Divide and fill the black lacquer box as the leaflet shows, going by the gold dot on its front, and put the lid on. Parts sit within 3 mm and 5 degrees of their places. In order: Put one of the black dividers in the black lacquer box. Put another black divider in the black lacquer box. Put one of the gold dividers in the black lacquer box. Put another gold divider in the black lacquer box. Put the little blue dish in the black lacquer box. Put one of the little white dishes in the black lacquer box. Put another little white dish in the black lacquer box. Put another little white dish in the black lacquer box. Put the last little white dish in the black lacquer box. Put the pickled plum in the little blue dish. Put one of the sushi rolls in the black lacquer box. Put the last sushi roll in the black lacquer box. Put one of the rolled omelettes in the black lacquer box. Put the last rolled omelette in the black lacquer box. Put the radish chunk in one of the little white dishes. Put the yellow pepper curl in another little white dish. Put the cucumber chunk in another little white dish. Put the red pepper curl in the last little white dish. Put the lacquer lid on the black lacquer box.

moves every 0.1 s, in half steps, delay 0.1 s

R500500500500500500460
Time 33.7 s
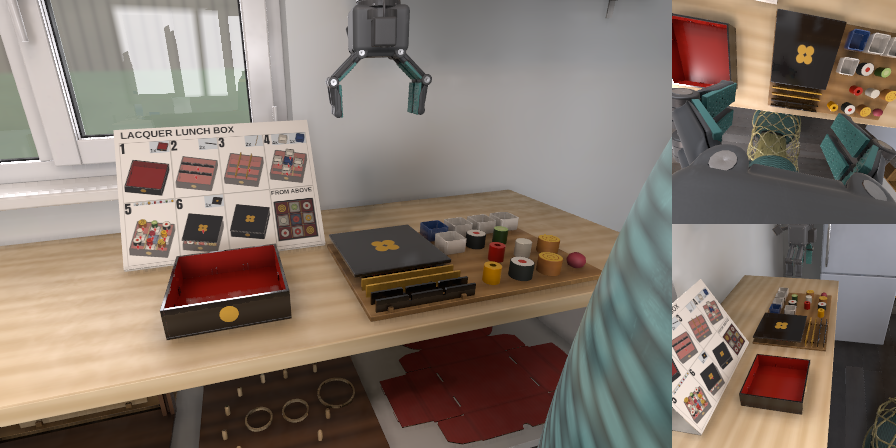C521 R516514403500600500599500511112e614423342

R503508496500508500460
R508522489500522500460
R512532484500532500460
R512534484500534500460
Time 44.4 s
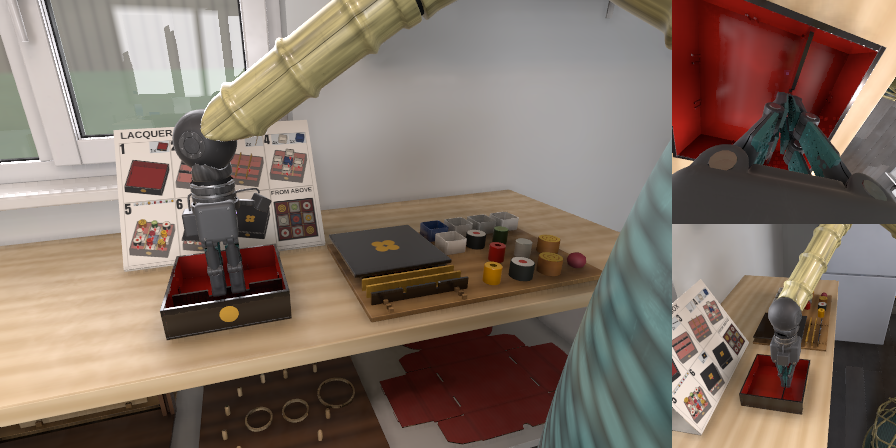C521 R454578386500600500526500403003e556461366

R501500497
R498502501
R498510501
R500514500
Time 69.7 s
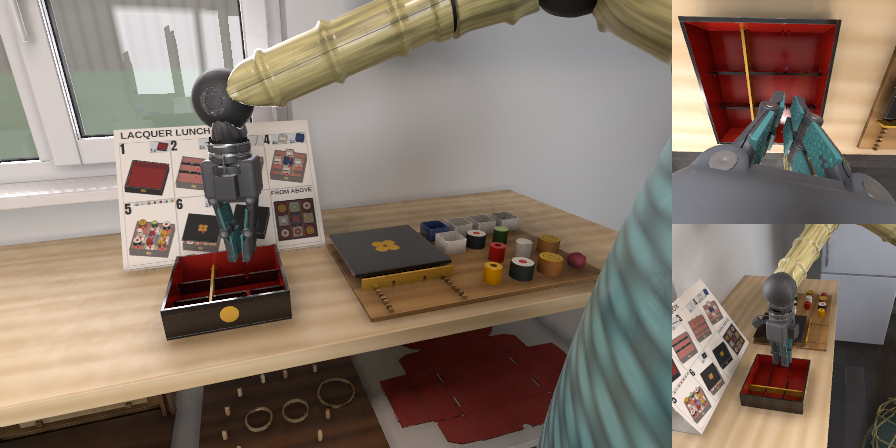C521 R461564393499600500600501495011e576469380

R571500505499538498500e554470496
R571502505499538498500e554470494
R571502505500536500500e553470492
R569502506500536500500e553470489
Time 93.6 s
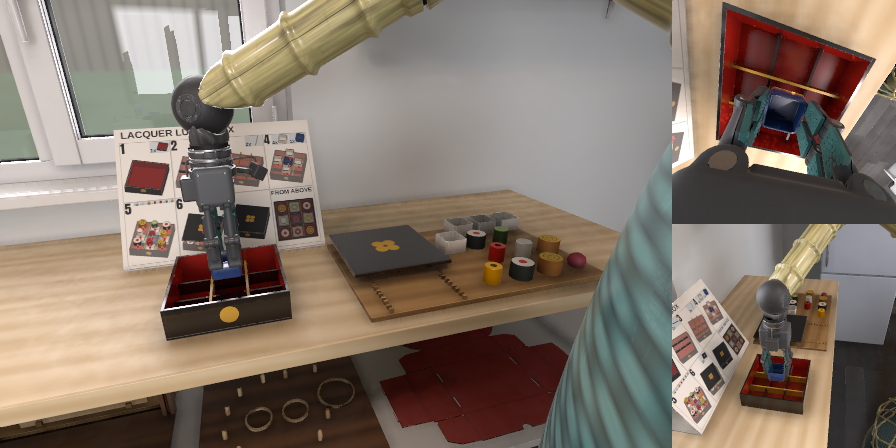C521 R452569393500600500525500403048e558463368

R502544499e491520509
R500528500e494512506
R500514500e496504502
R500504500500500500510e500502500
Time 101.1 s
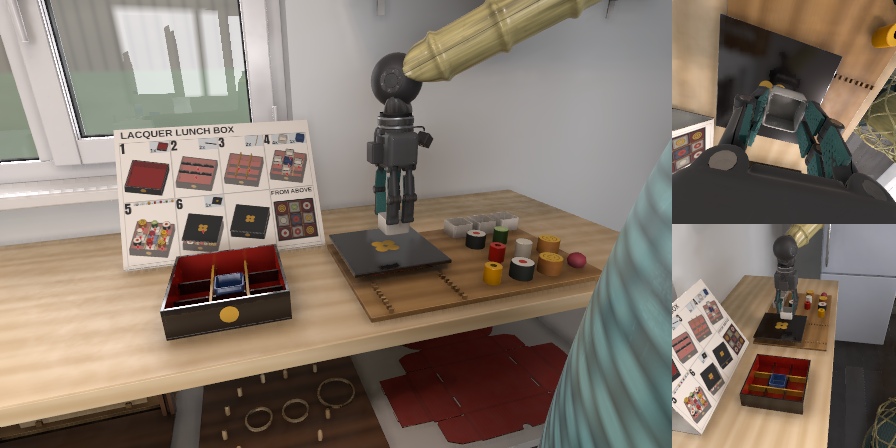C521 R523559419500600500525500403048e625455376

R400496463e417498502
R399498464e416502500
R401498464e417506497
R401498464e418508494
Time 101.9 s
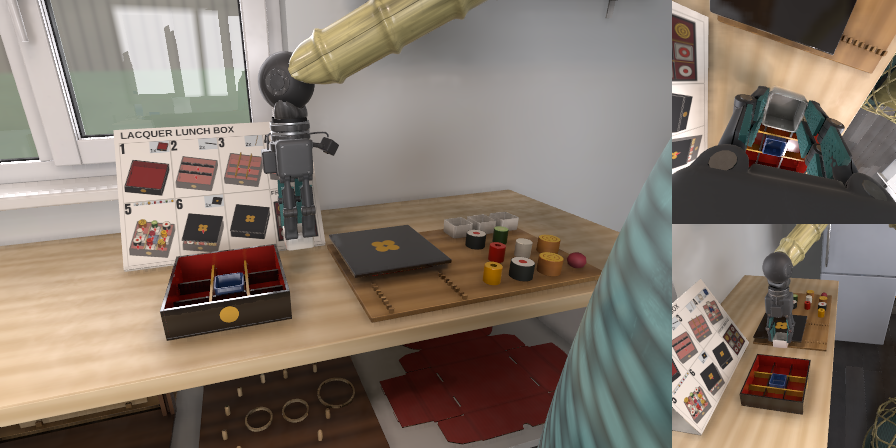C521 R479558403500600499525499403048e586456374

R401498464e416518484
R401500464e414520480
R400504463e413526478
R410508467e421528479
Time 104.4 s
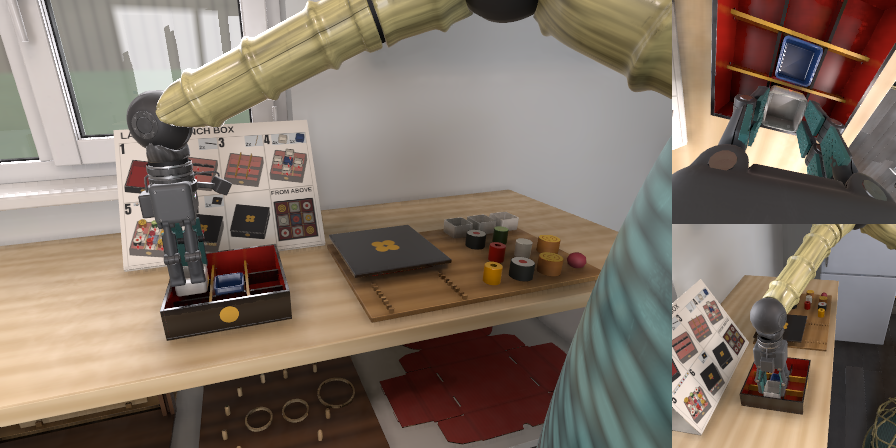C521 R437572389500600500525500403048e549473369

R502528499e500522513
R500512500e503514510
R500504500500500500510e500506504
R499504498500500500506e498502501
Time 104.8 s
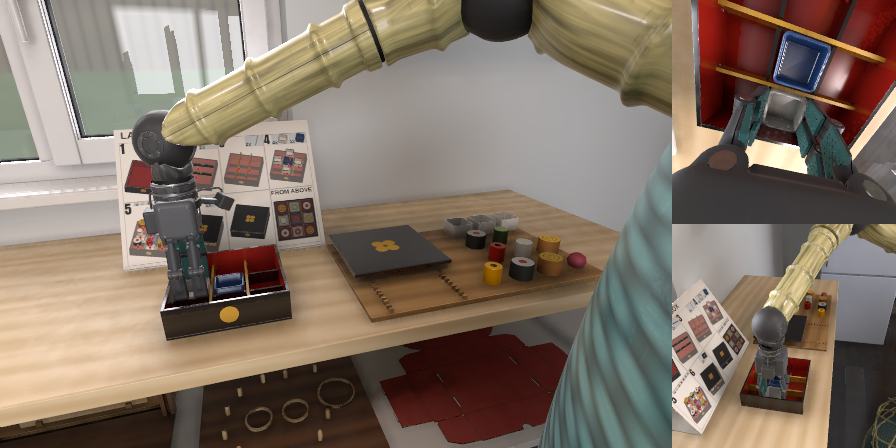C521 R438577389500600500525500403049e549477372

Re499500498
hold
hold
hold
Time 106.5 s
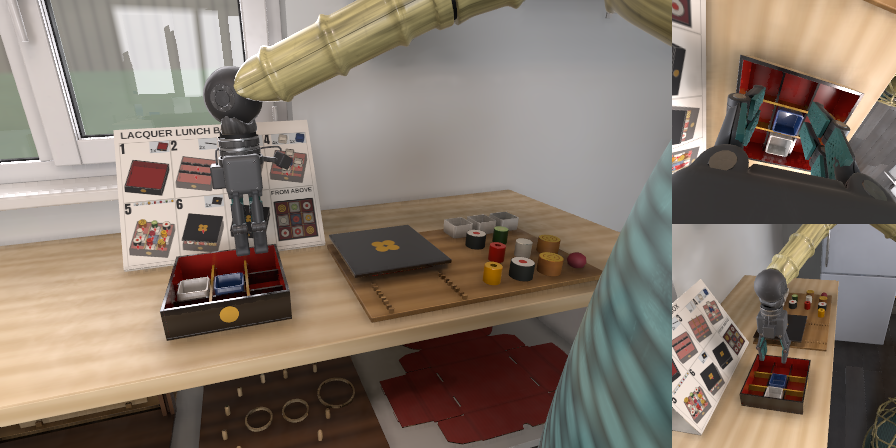C521 R467563403500600500525500403058e579465379

R593500546e581492515
R592500544e579494512
R592500544e578496510
R591500547e577498508
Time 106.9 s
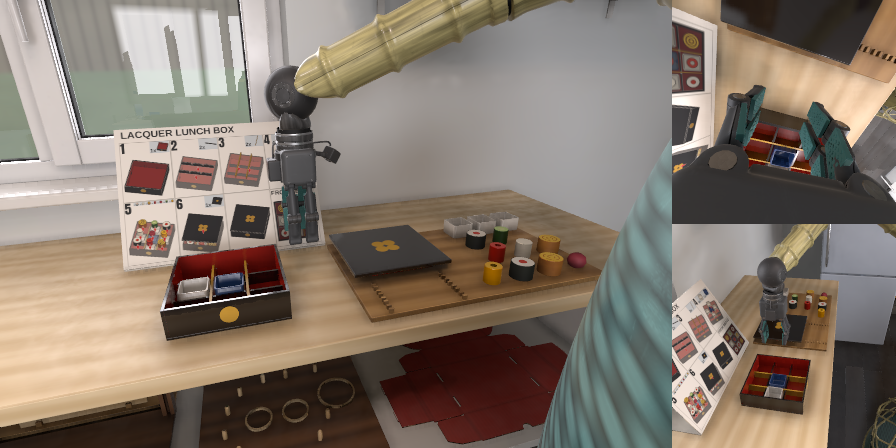C521 R487563413500600500525500403058e598463382

R592500544e578498506
R592500544e578502506
R593500546500500500500e576502502
R593500546e575504500
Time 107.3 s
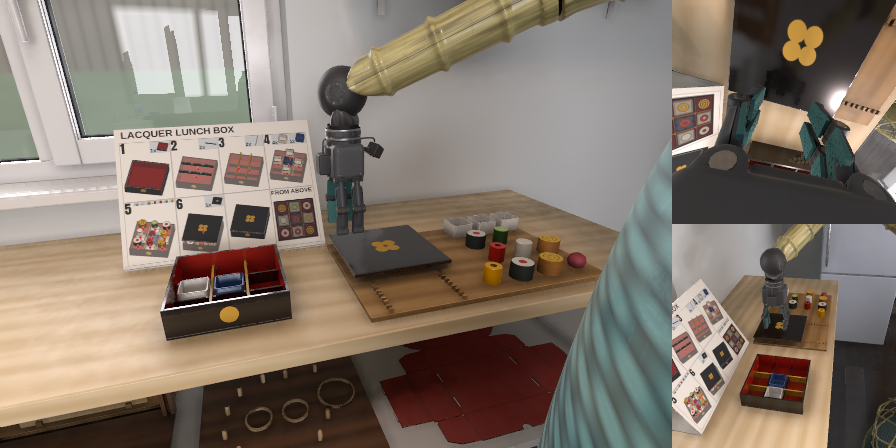C521 R505563422500600500525500403058e611463383

R592500544e572506500
R590498545e569508497
R591500547e568508495
R593500546e568510495
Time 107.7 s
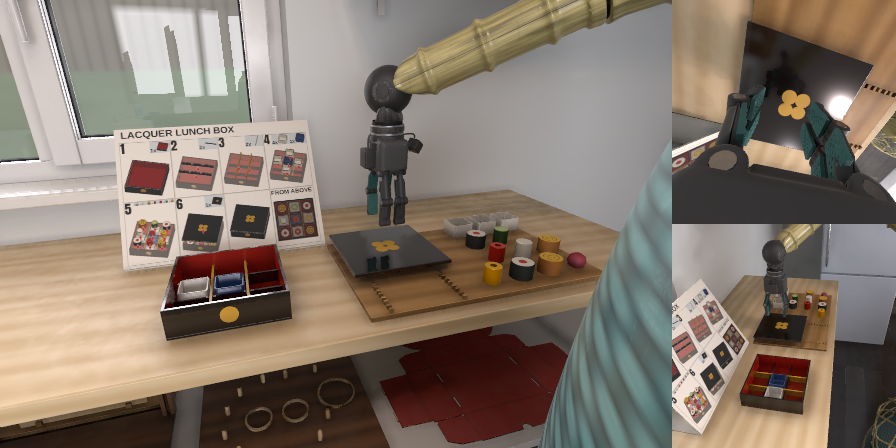C521 R526563432500600500525500403058e628465382

R592500544e567512494
R592502544e563514491
R593504546e561514490
R590504545e557516492
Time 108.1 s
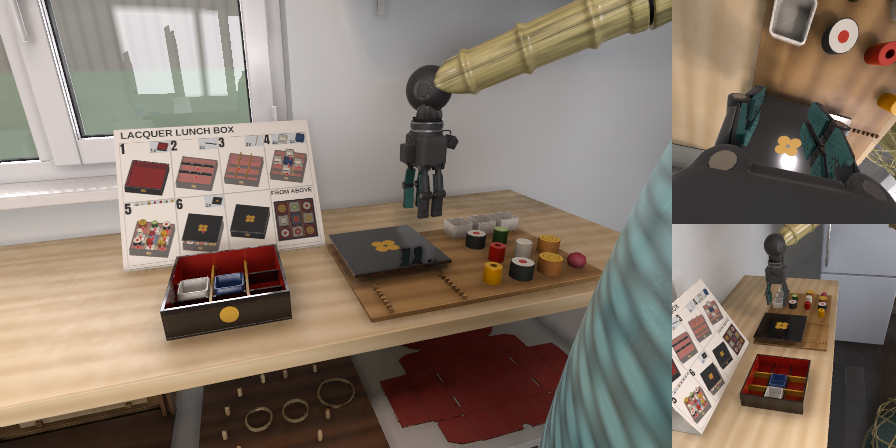C521 R550564443500600500525500403058e647468380

R583510540e549518494
R571518535e541518496
R546522523
R525520512
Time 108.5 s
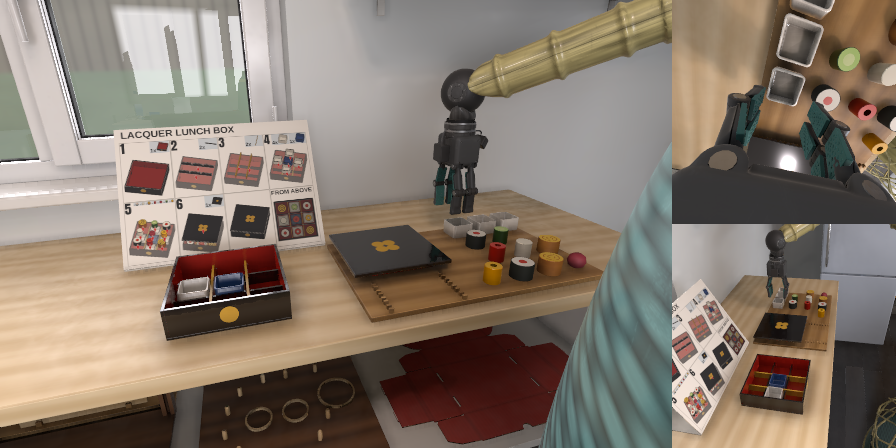C521 R567567451500600500525500403058e656472379

R509512504
hold
R497500499
hold
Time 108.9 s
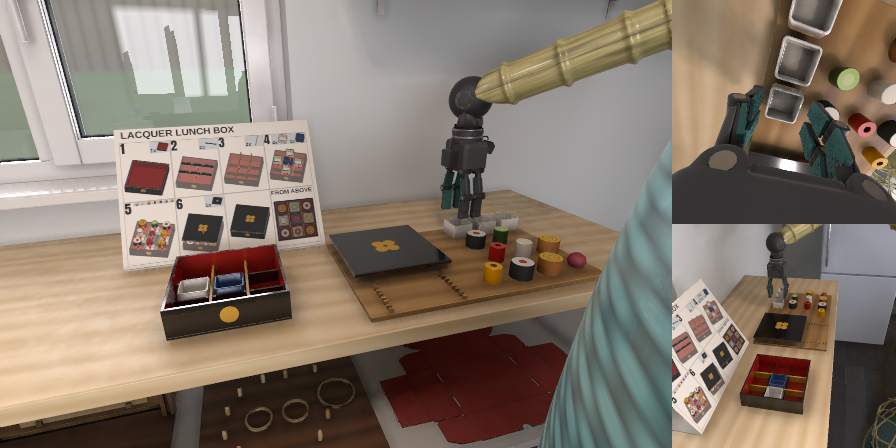C521 R569569452500600500525500403058e656473379

hold
hold
R499498498
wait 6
R499514498500498500500
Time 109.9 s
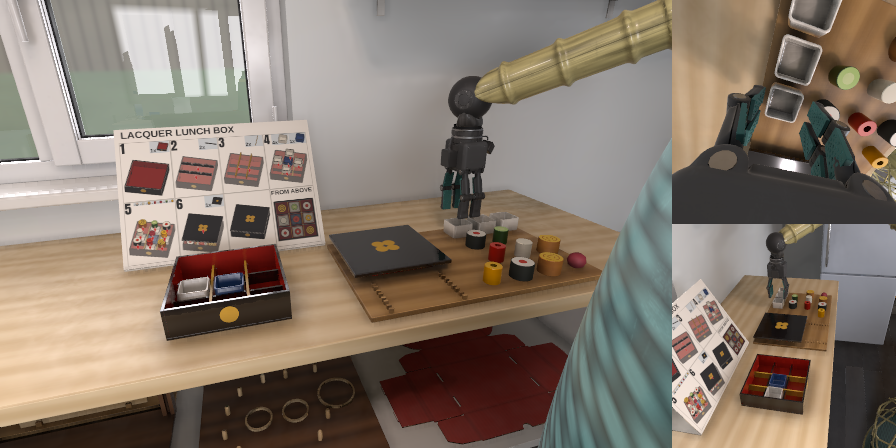C521 R569569452500600500525500403058e656473379

R499530498
R498532501e499518510
R500524500
R502514499
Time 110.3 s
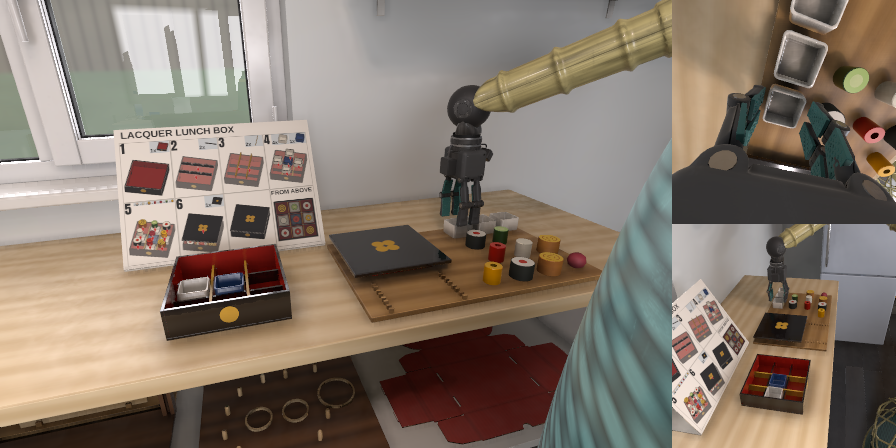C521 R569575452500600500526500403058e656476381

R499504498
hold
R499500498500498500487
R500500500
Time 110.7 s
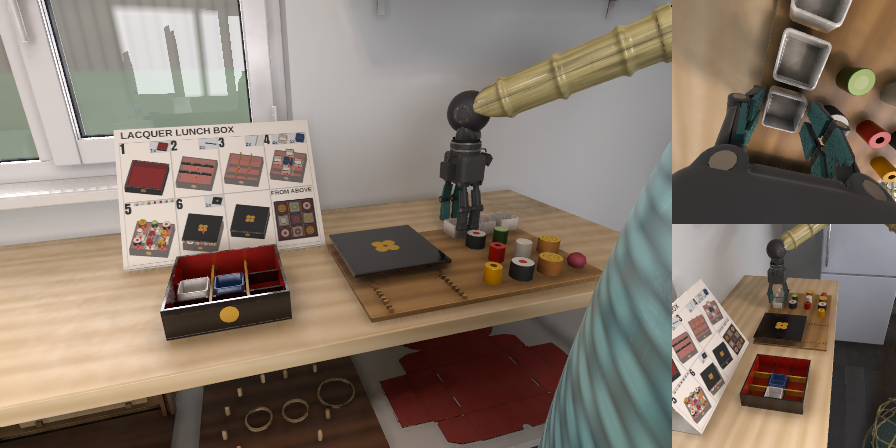C521 R569576452500600500526500403058e656476381

hold
hold
hold
hold
R500476500
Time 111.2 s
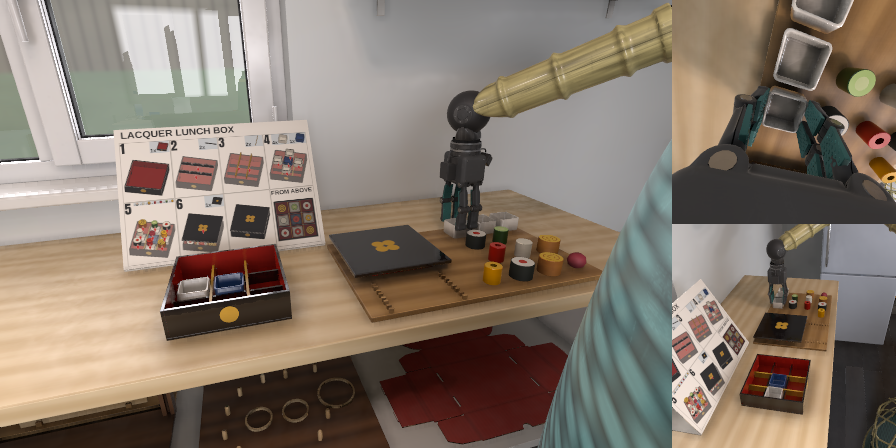C521 R569576452500600500527500404048e656476381

R497452499
R494434497e502478487
R486428491e500476487
R465448480e482474492
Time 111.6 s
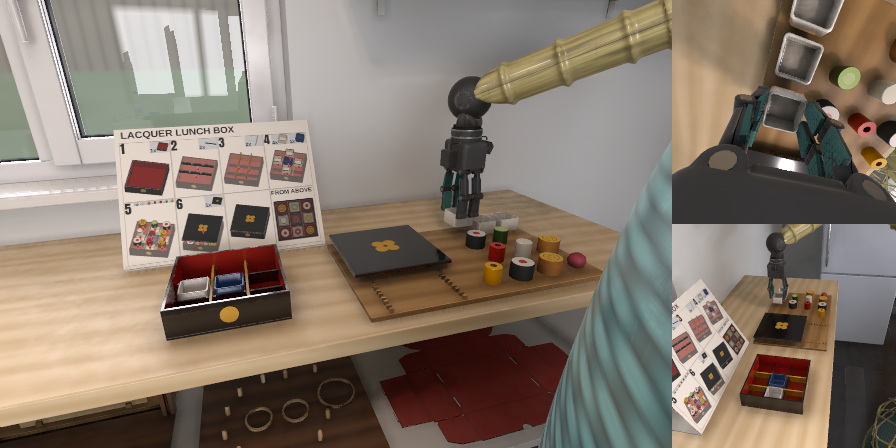C521 R568565452500600501527501404048e656471378

R439472467e463476499
R417488456e451480506
R407496450e443482508
R409500449498502501500e440482507
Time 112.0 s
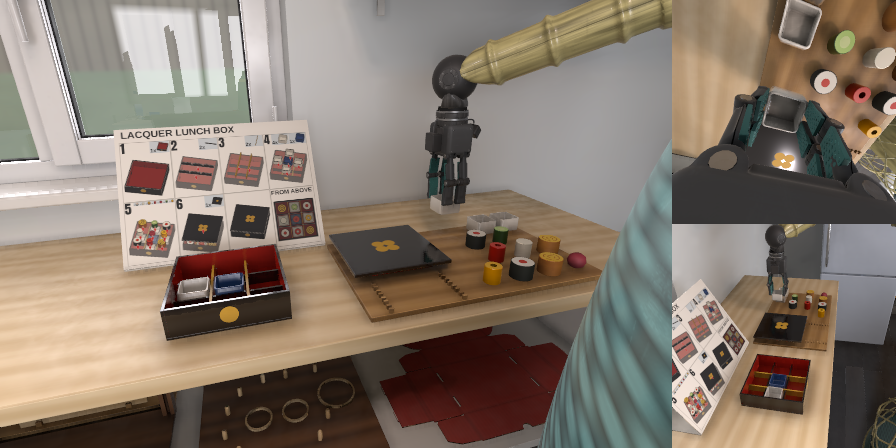C521 R553559444500600500527500404048e646466379

R406498448e438484508
R406496448e436486507
R406498448500500500500e434488504
R406498448e431488503
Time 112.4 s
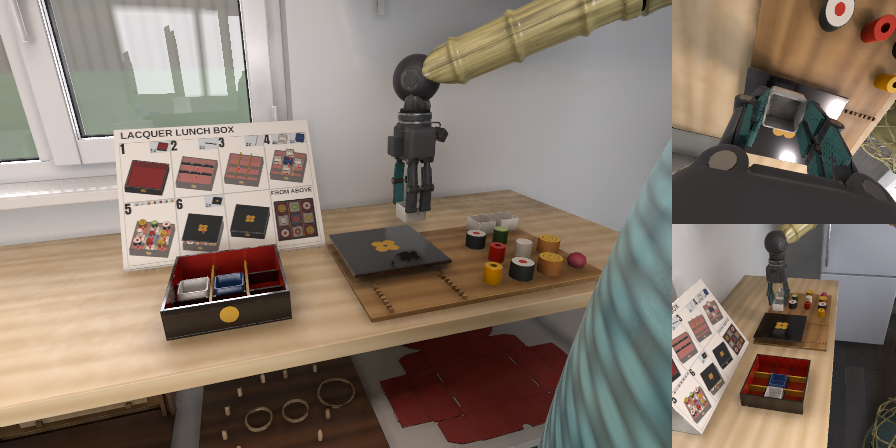C521 R533559433500600500526500403048e631462380

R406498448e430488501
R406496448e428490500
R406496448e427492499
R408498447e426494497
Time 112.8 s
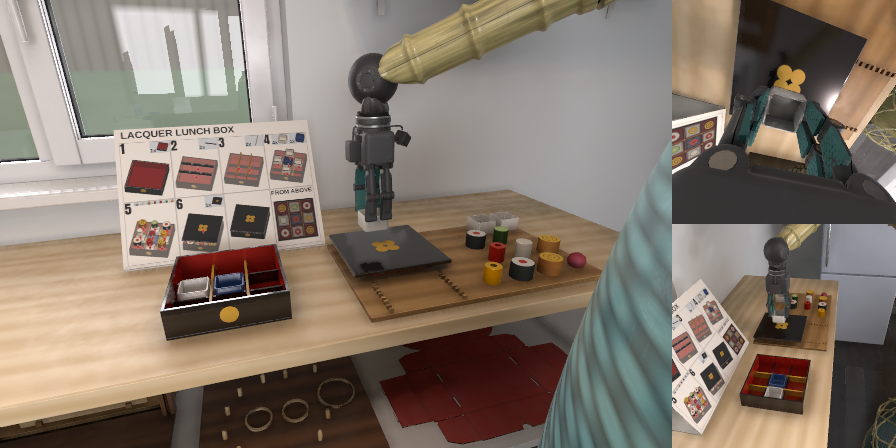C521 R511559421500600500526500403049e614460380

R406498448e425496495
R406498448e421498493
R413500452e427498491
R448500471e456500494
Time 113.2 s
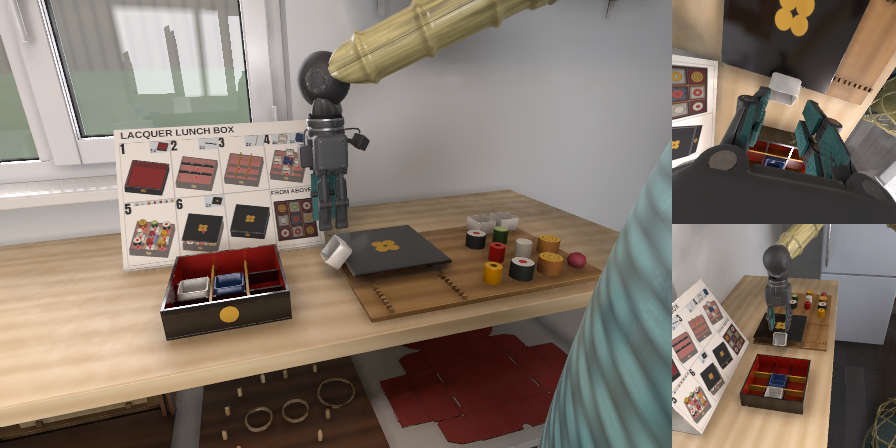C521 R491558410501600500526499403045e597459379

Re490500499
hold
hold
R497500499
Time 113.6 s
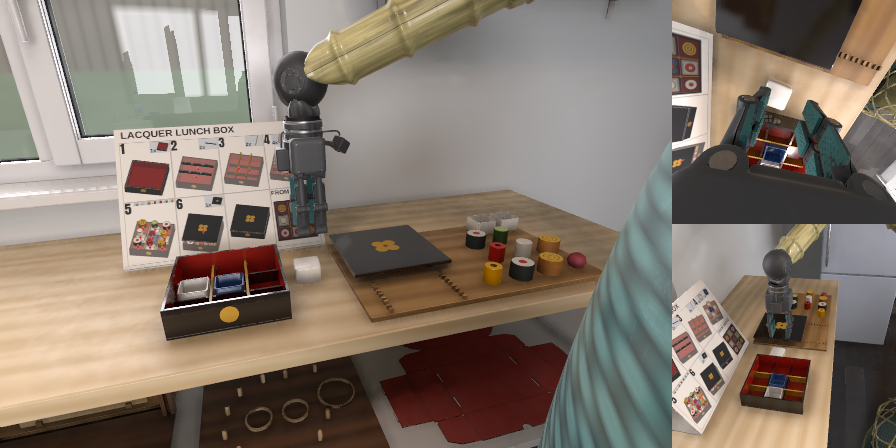C521 R487558408500600500526500403045e596459378

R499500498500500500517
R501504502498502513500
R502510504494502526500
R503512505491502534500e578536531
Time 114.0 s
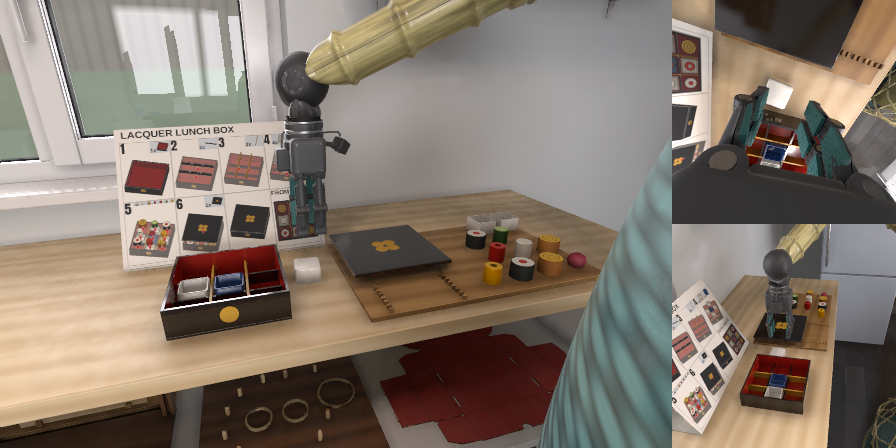C521 R486559407494600498525500403062e601461380

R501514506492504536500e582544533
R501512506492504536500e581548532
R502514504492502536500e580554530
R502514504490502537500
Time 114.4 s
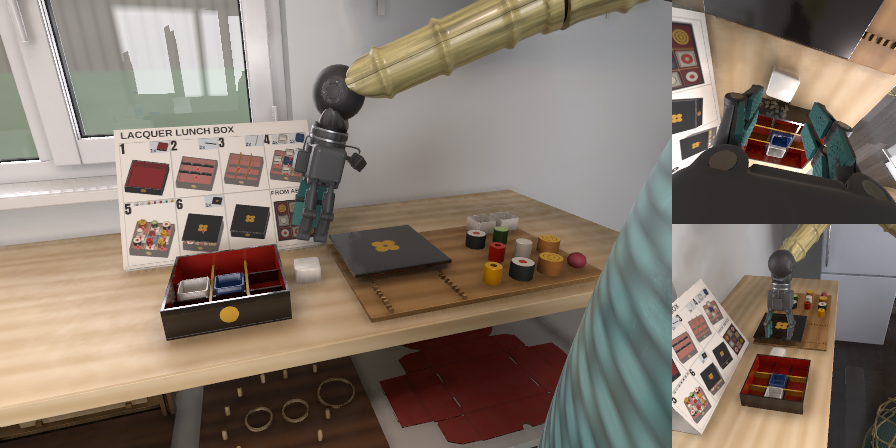C521 R487562409468594493523501403062e618471387

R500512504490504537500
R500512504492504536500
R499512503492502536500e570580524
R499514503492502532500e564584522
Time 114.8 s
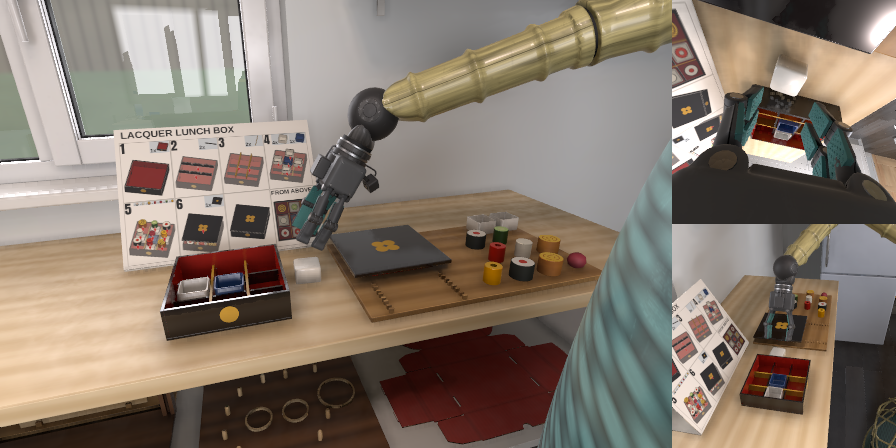C521 R487565410444582489521501402062e633485392

R503516505492504527500
R501522502496502518500
R500528500
R498522501
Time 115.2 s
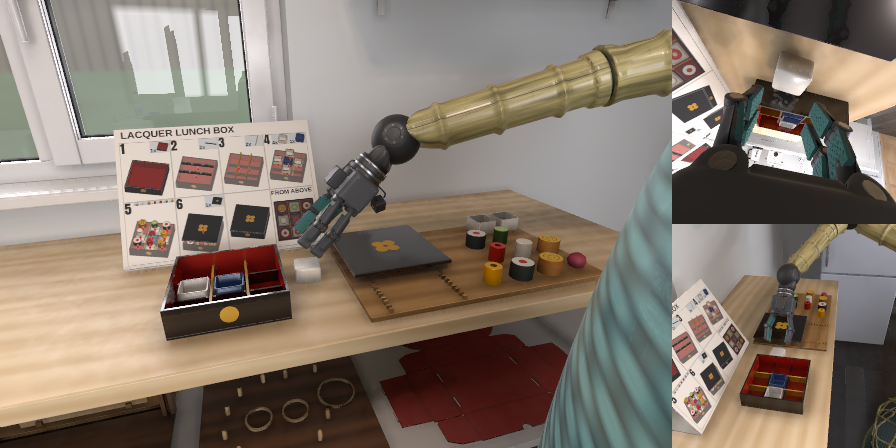C521 R487569410431571487519500402062e640496395

hold
hold
R502500499
hold
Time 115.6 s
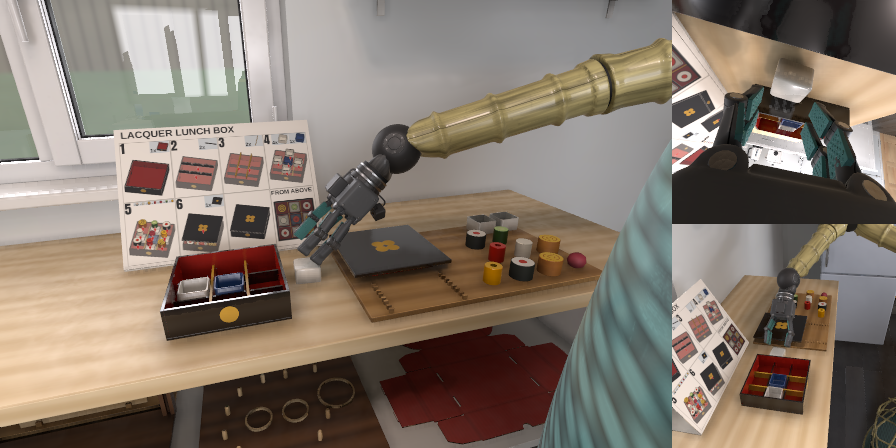C521 R487571411431571487519500402062e640497395

hold
hold
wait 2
R499514498
R499528498498502501500
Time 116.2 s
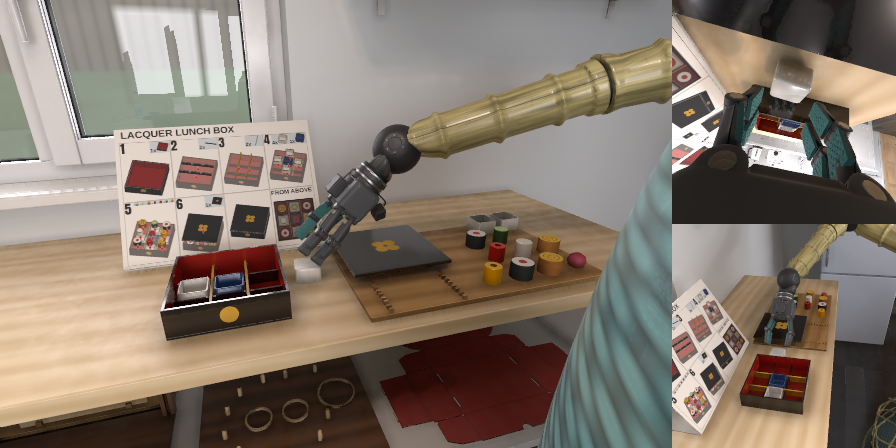C521 R487572410431571487519500402062e640497395

R499532498
R499528498e498516505
R501524497e498516505
R500520500e497512504
